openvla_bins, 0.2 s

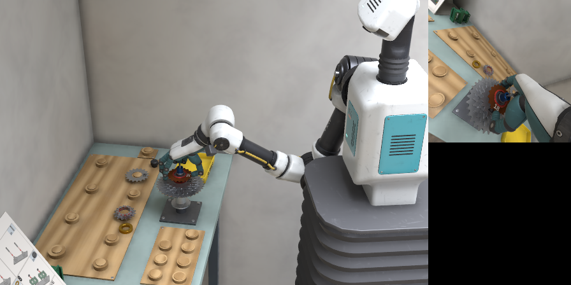R -92 98 1913, -2 79 61, -100 -6 4, 69, tips 17 15 108, 22 98 126, 3 101 124, -10 40 66, -21 39 60. Base. Camera 1208, 0 -85 -52

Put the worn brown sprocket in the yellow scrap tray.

128 128 128 128 128 128 173 128 128 128 128 127 128 128 119 130 128 128 128 128 128 128 128 128 128
